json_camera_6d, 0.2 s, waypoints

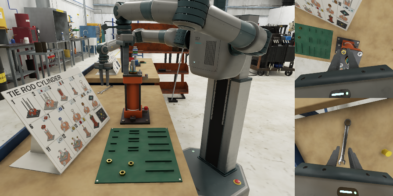R -322 -104 1465, -1 95 33, 96 10 -28, 34. L -106 -130 916, -1 95 32, -37 -30 88, 25. Base. Camera 430, 1 -94 -33
{"right": {"position": [-0.322, -0.104, 1.465], "rotation": [0.295, -0.308, 0.904, 0.955, 0.103, -0.277], "gripper": 0.034}, "left": {"position": [-0.106, -0.130, 0.916], "rotation": [-0.930, 0.110, -0.352, -0.368, -0.304, 0.879], "gripper": 0.025}, "base": [0.000, 0.000, 0.000]}

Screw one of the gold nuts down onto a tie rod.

{"right": {"position": [-0.322, -0.104, 1.465], "rotation": [0.295, -0.308, 0.904, 0.955, 0.103, -0.277], "gripper": 0.034}, "left": {"position": [-0.106, -0.131, 0.916], "rotation": [-0.468, 0.283, -0.837, -0.884, -0.167, 0.437], "gripper": 0.025}, "base": [0.000, 0.000, 0.000]}
